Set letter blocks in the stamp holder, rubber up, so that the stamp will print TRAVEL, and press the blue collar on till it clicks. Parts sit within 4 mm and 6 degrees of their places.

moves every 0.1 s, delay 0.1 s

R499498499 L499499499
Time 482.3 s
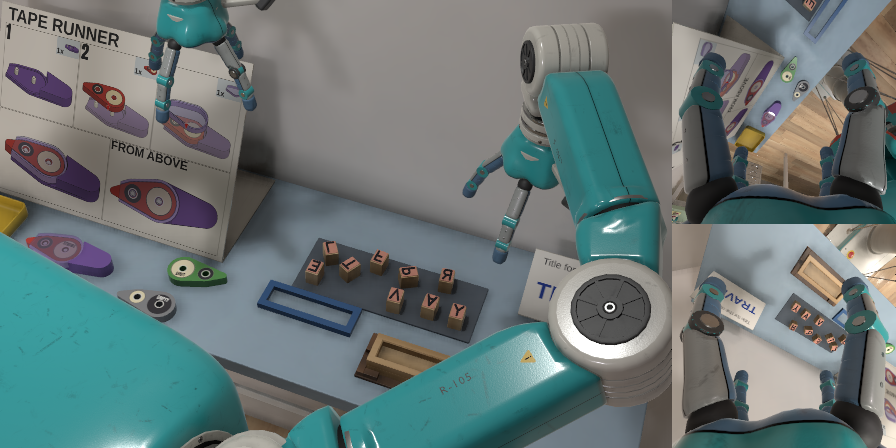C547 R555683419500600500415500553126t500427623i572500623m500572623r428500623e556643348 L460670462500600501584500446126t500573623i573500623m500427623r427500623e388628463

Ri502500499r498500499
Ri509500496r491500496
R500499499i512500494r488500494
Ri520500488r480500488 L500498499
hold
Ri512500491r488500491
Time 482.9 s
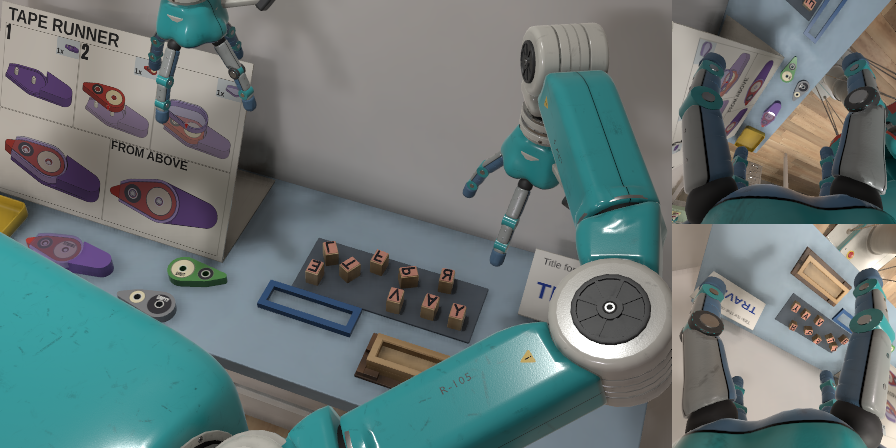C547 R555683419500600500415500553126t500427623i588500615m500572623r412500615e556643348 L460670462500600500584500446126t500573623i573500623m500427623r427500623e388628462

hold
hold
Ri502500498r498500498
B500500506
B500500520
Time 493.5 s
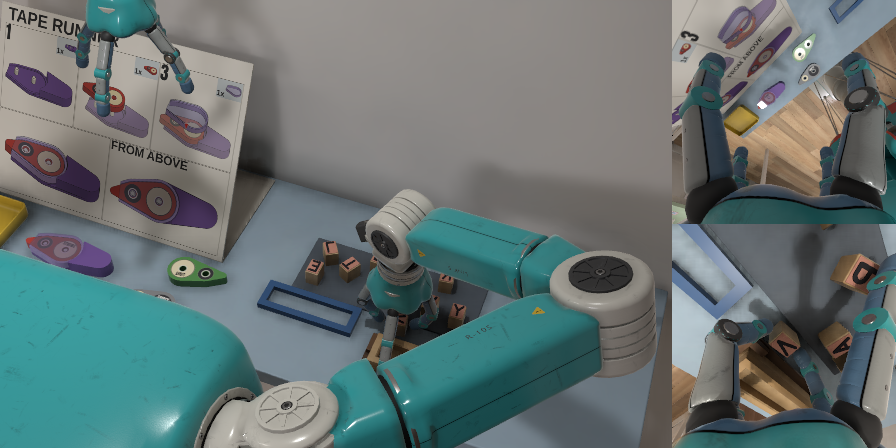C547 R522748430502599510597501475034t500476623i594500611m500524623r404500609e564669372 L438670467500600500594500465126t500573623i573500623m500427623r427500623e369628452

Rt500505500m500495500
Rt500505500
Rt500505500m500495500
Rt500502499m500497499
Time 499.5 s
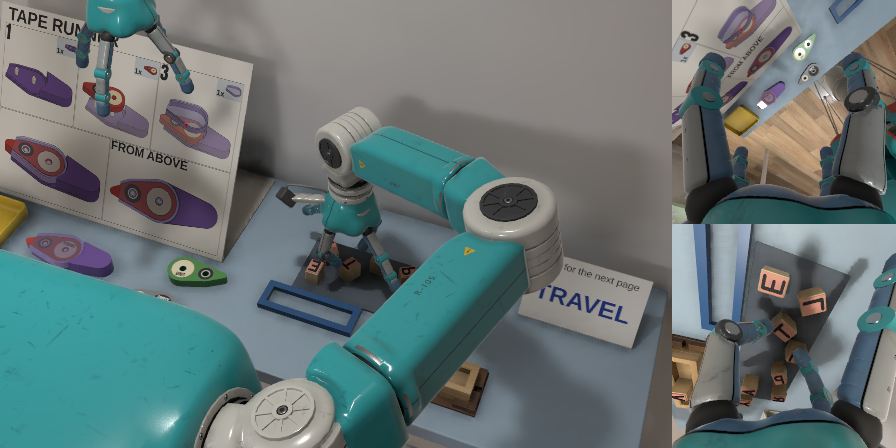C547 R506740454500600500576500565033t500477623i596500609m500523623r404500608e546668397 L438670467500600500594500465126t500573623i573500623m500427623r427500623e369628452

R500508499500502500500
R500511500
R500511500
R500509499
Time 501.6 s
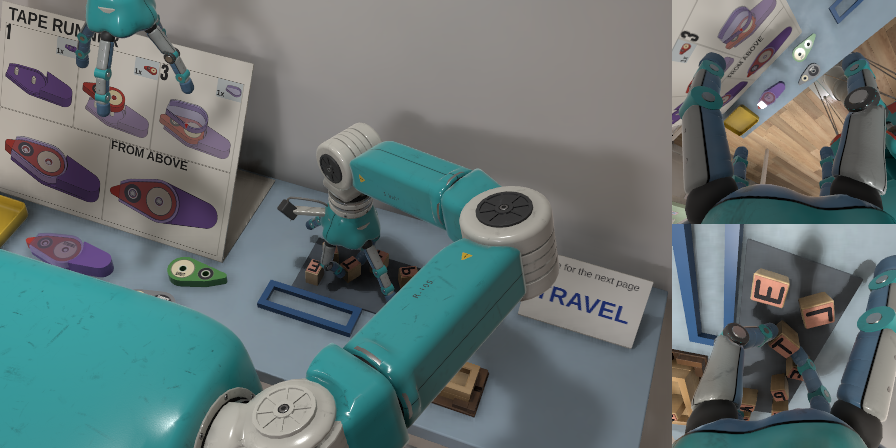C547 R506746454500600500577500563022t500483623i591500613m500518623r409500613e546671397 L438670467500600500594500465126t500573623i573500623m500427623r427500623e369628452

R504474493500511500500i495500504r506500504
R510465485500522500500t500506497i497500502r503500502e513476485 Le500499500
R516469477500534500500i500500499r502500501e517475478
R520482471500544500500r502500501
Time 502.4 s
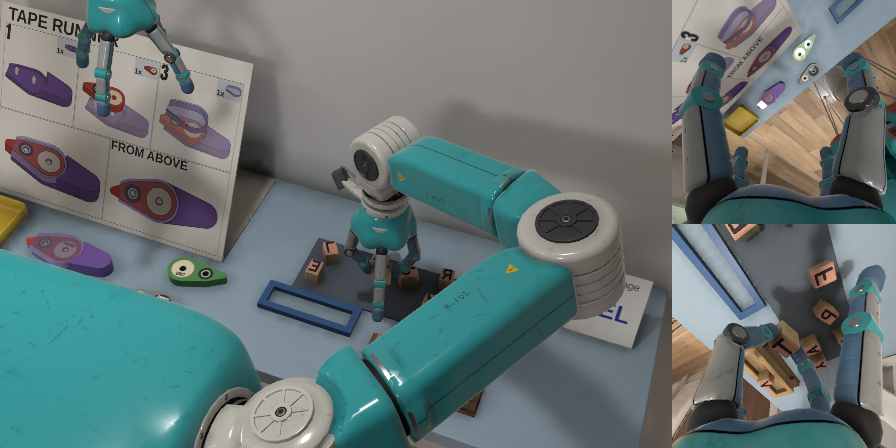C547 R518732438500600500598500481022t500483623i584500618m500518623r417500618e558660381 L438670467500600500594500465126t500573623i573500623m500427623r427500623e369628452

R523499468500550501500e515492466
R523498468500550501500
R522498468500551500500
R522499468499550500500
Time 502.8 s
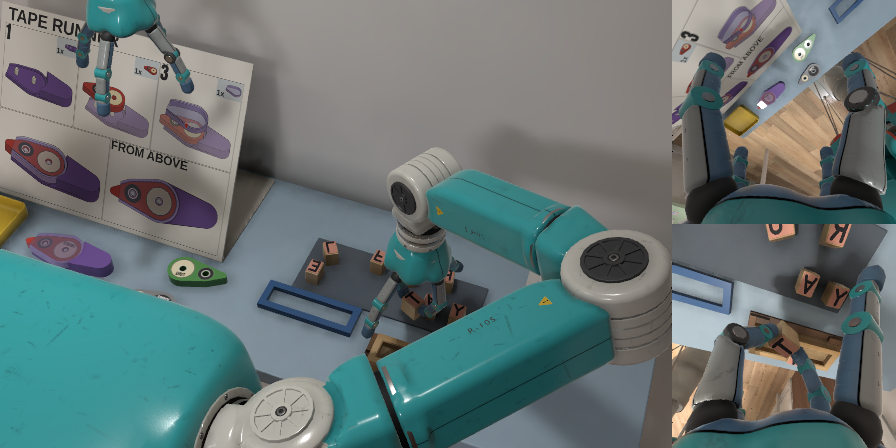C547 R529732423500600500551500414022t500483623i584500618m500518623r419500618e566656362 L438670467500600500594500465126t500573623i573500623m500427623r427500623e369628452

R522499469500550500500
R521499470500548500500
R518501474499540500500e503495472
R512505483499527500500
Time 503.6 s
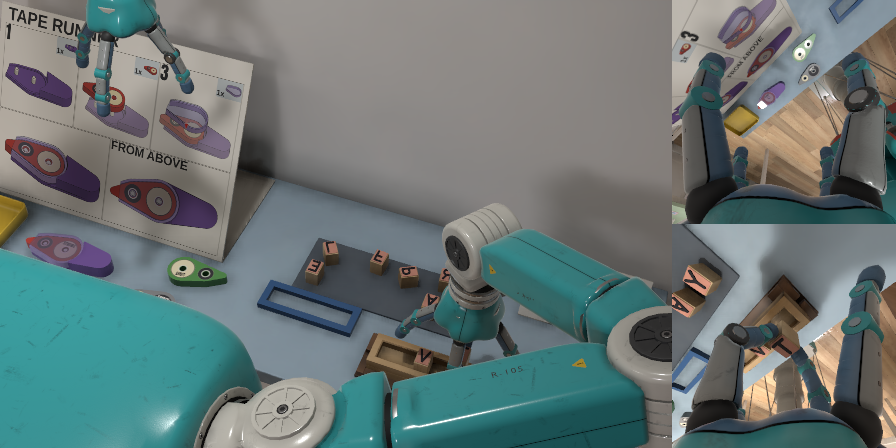C547 R541735407499600500462500408022t500483623i584500618m500518623r419500618e569655345 L438670467500600500594500465126t500573623i573500623m500427623r427500623e369628452

R500501500
R501505500
R500508499
R500509499
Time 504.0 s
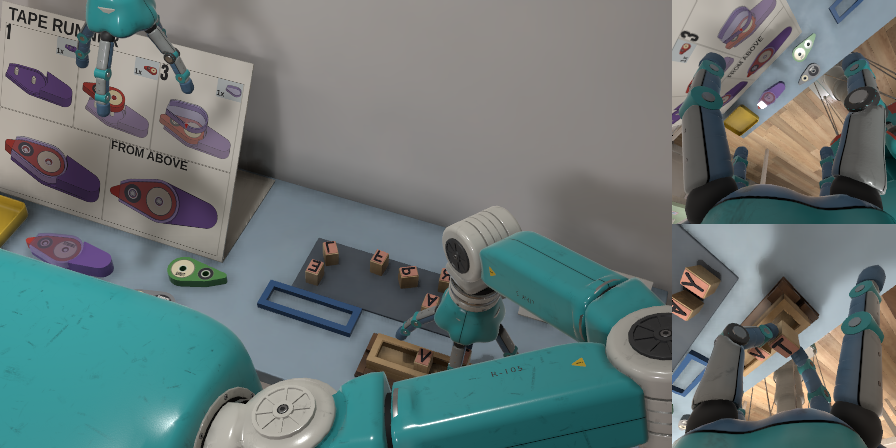C547 R541737407500600500462499407022t500483623i584500618m500518623r419500618e569656346 L438670467500600500594500465126t500573623i573500623m500427623r427500623e368628452

R500508500
R500507500
R499507499
R500506499
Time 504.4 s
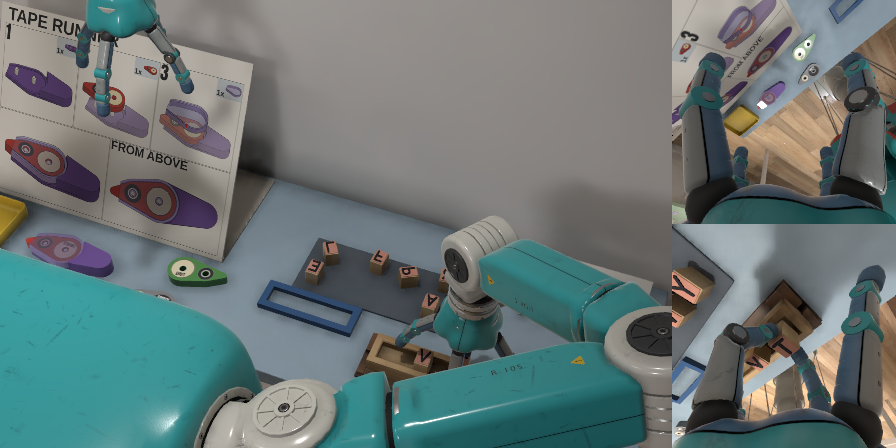C547 R541741407500600500462499407022t500483623i584500618m500518623r419500618e570658347 L438670467500600500594500465126t500573623i573500623m500427623r427500623e368628452

R502504498
R504502498
R502501498
R500501499
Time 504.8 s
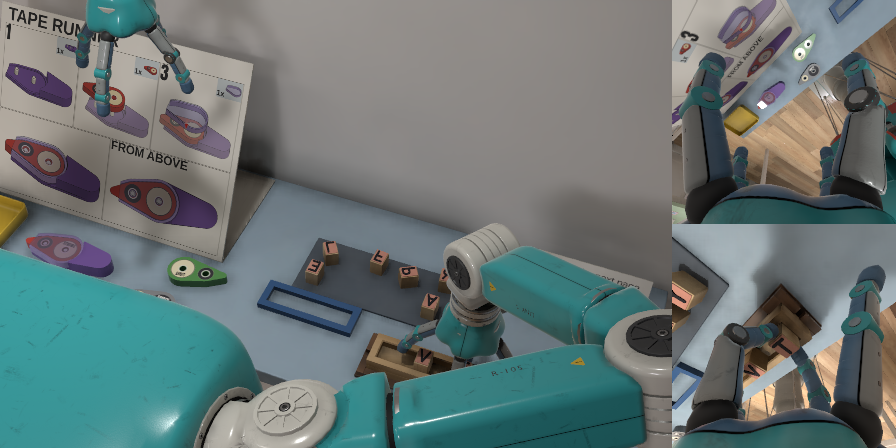C547 R542743406500600500462500407022t500483623i584500618m500518623r419500618e570658347 L438670467500600500594500465126t500573623i573500623m500427623r427500623e368628452

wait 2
R500499499
hold
Rt500504498i503500498m500494497r500500501
Rt500501499i501500499m500498499r500500501
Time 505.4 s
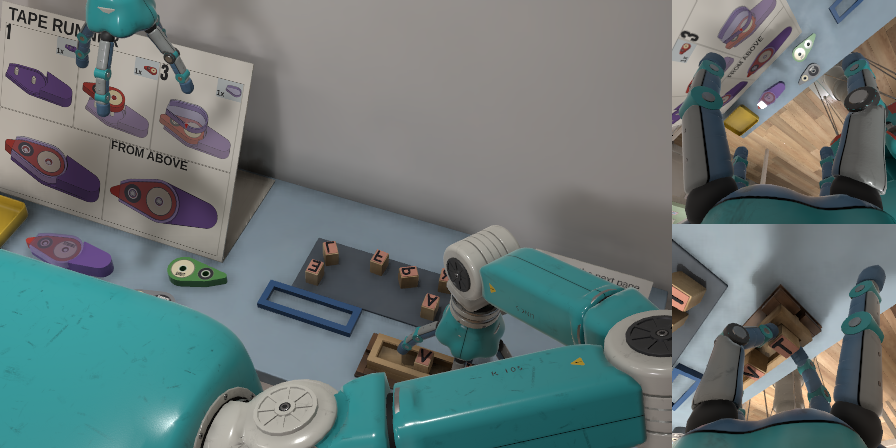C547 R542743406500600500462500407022t500483623i584500618m500518623r419500618e570659347 L438670467500600500594500465126t500573623i573500623m500427623r427500623e369628452

R500500499t500499500i501500500m500501500r501500500
R500499499t500498500m500502500r501500500
Rt500497500i501500499m500503500
R500498500t500496500m500505500
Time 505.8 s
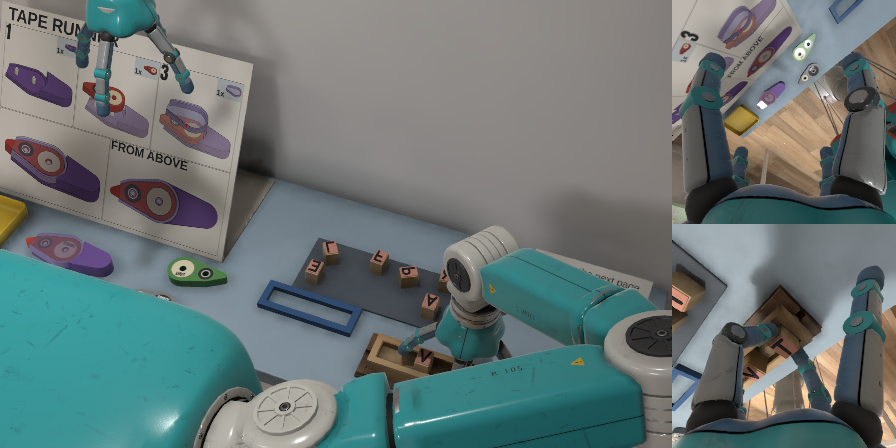C547 R542744406500600500462500407025t500482623i583500619m500520623r419500619e570659347 L438670467500600500594500465126t500573623i573500623m500427623r427500623e369628452

R499497500t500496500i506500496m500503500r492500495
R499496500t500497500i509500493m500502500r490500494
R500495499i509500493r490500494
R500490499i505500496r492500495
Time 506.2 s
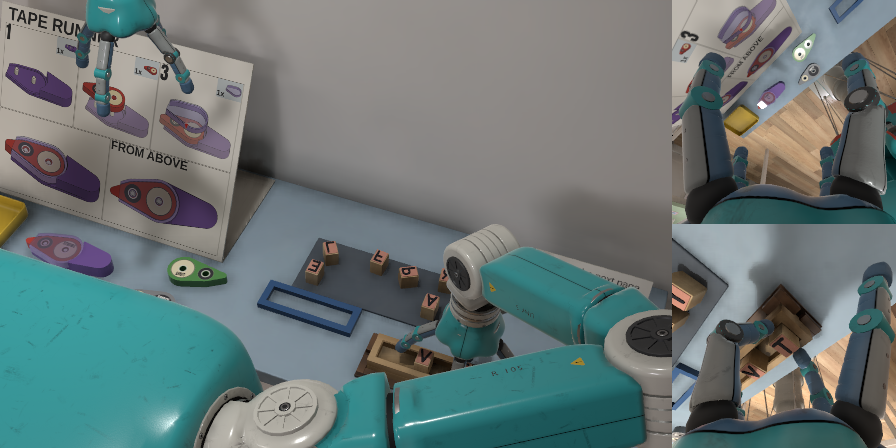C547 R542743406500600500462500407033t500477623i590500614m500523623r412500615e570658347 L438670467500600500594500465126t500573623i573500623m500427623r427500623e369628452

R499486500r494500495
R494487506500498500500
R488491514500496501500i503500497r497500497
R479495527501492501500i503500497r498500498
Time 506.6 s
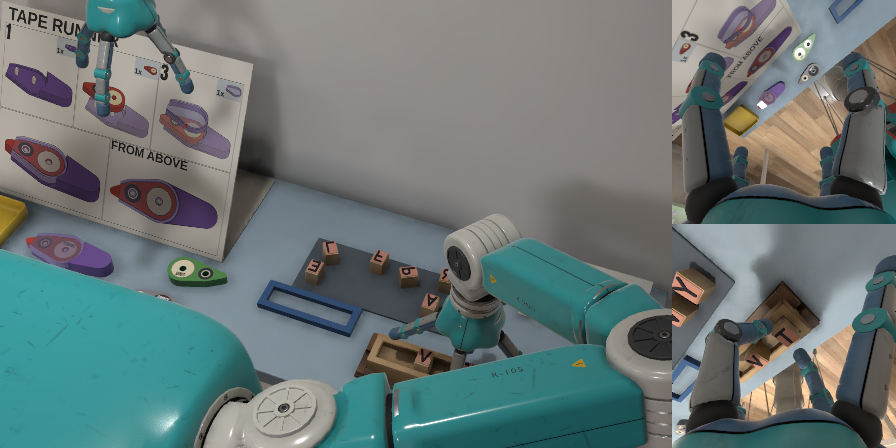C547 R540738408499600500464499407033t500477623i593500611m500523623r407500611e569657349 L438670467500600500594500465126t500573623i573500623m500427623r427500623e369628452

R471498538501489501500i503500497e492503544
R466499543501487502500i502500498e487503551
R465498545501487502500r498500498
R465498546501487502500
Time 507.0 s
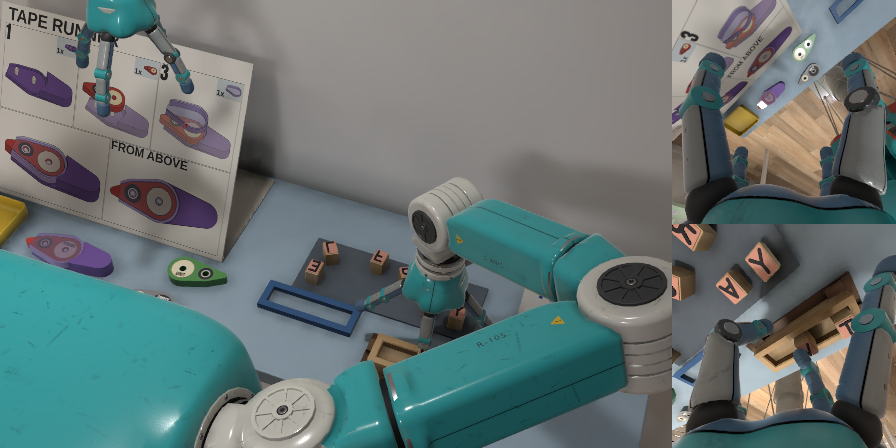C547 R528738425497600500480500402033t500477623i592500612m500523623r407500612e564659370 L438670467500600500594500465126t500573623i573500623m500427623r427500623e368628452

R464499546500487502500i504500496
R463499546500486502500r498500498
R464499545501487502500r496500496
R466498544501487502500
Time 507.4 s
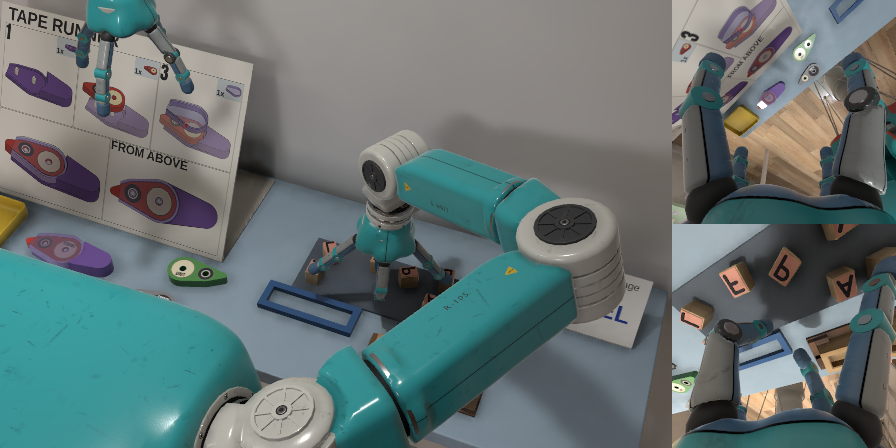C547 R514738443494600499498499400033t500477623i592500612m500523623r408500612e556663385 L438670467500600500594500465126t500573623i573500623m500427623r427500623e368628452

R468499541501488502500
R476503530501491501500
R485507518501494500500
R493505508
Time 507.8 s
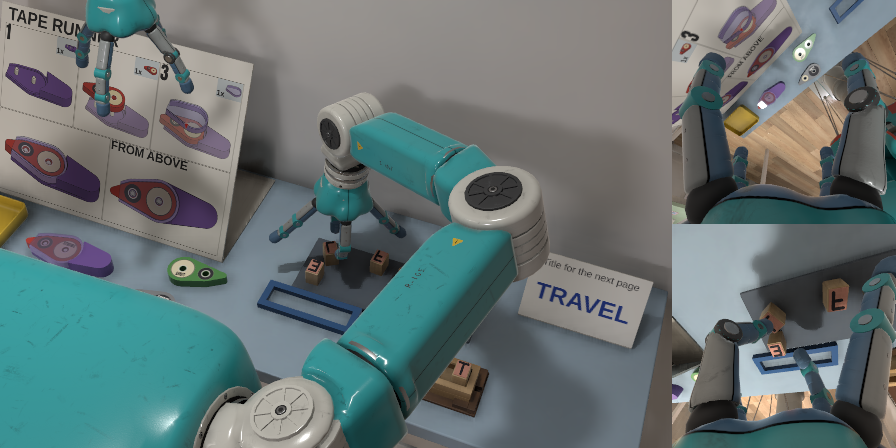C547 R501739460492600498515500401033t500477623i592500612m500523623r408500612e542668400 L438670467500600500594500465126t500573623i573500623m500427623r427500623e368628452

hold
hold
hold
R500504499
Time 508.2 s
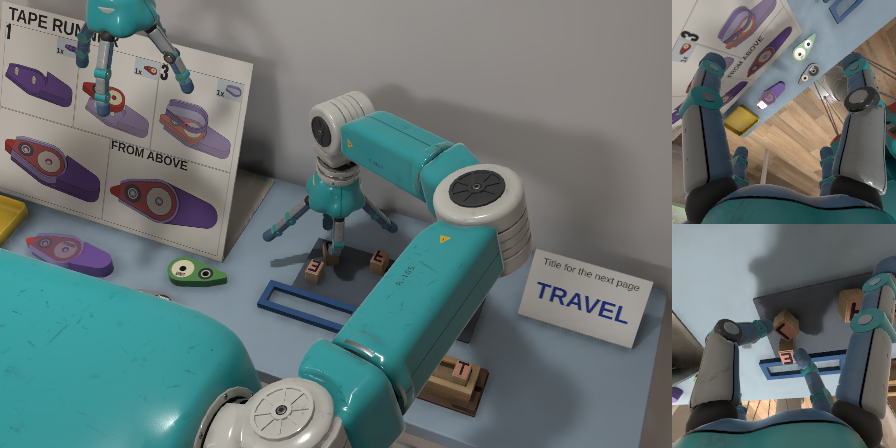C547 R499740462492600499517500402033t500477623i592500612m500523623r408500612e540669402 L438670467500600500594500465126t500573623i573500623m500427623r427500623e368628452

R499509499500499500500
R499511499
R500510499
R500508499
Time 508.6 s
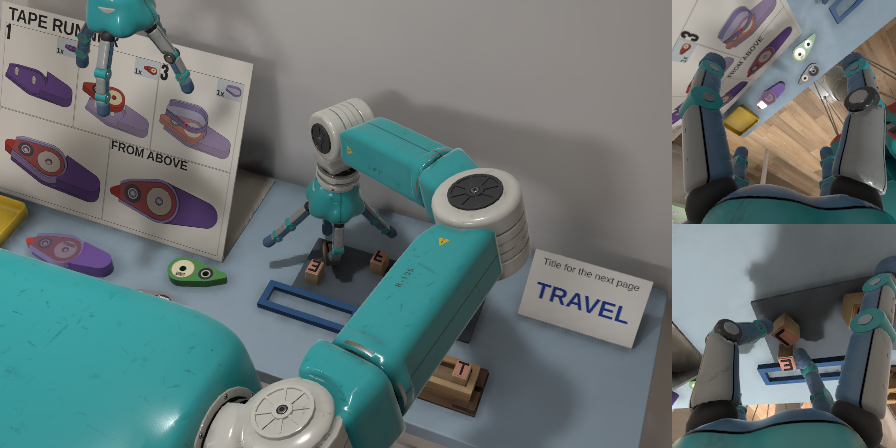C547 R499744462492600499518500402033t500477623i592500612m500523623r408500612e539671403 L438670467500600500594500465126t500573623i573500623m500427623r427500623e368628452

R500505499
R500502499
hold
hold
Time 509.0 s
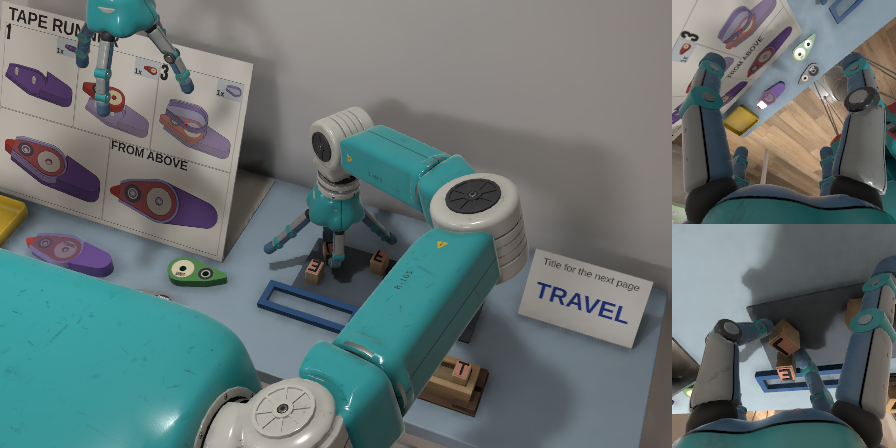C547 R499747462492600499518500402033t500477623i592500612m500523623r408500612e539673403 L438670467500600500594500465126t500573623i573500623m500427623r427500623e368628452

Rt500504500m500496500
Rt500505500m500495500
Rt500505500m500495500
hold
Rt500504499i503500497m500494498r497500497
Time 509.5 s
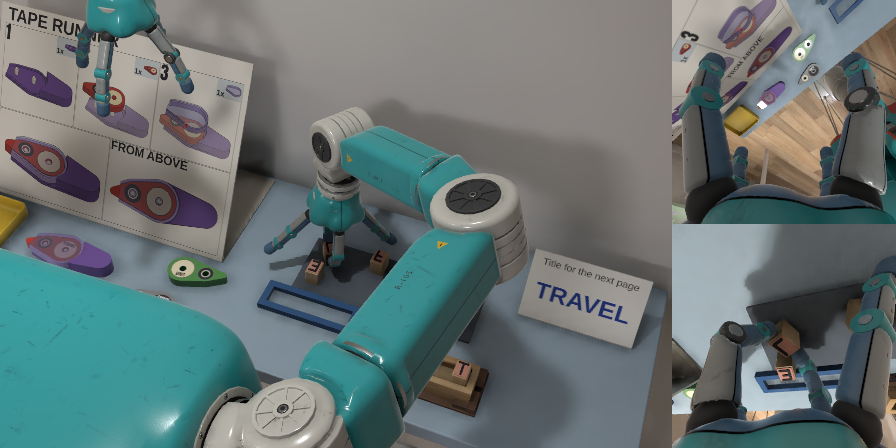C547 R499747462492600499518500402025t500481623i592500612m500519623r408500612e539673403 L438670467500600500594500465126t500573623i573500623m500427623r427500623e368628452

Rt500505497i501500499m500492496r499500499
Rt500506497i499500501m500491496r501500501
Ri498500502m500492497r502500502
R500496499500499500500i498500501r502500501
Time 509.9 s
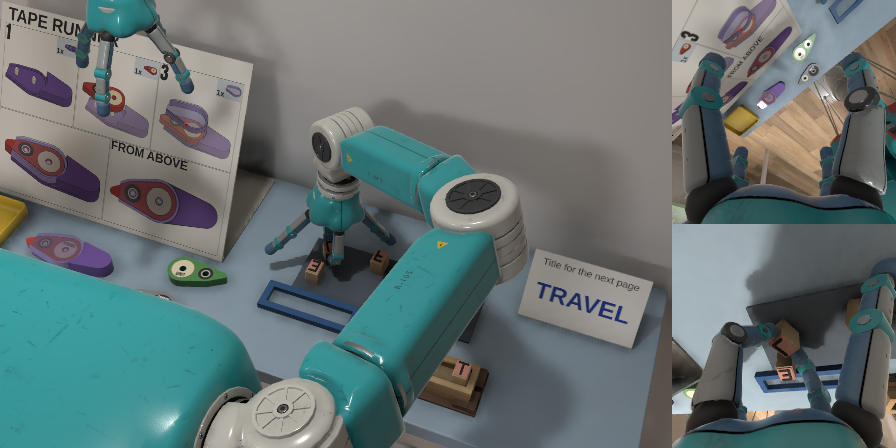C547 R499747462492600499518500402022t500482623i590500614m500518623r410500614e539673403 L438670467500600500594500465126t500573623i573500623m500427623r427500623e368628452

R501489495500492500500t500505498i498500501r502500501
R503480489500484500500m500493497
R507472480500470500500i496500503r504500503
R510470473500458500500i495500503r505500503
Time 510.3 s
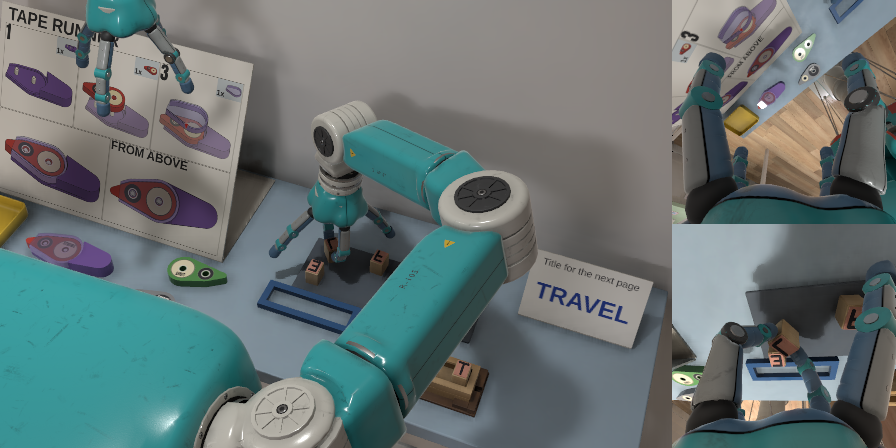C547 R500741459492600497535500406022t500482623i588500615m500518623r412500615e541670402 L438670467500600500594500465126t500573623i573500623m500427623r427500623e368628452

R512480469500451500500e518485481
R513492467499449500500
R513498467499448500500i498500501r503500501
R513499467500447500500
